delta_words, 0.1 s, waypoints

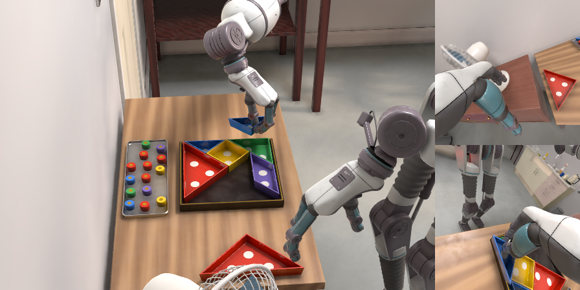R 97 1043 1463, -4 100 5, 75 7 -66, 0, tips 22 48 152, 29 65 154, 6 67 154. L 189 885 875, 0 100 0, 91 0 40, 119, tips 21 13 152, 30 -130 154, 6 -130 154. Base. Camera 1132, -1 61 79, 100 1 0

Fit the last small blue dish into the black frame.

R left 12 near 30 cw 23 open 1t503521492i499486494m501494497 L right 0t500500500 B500500500
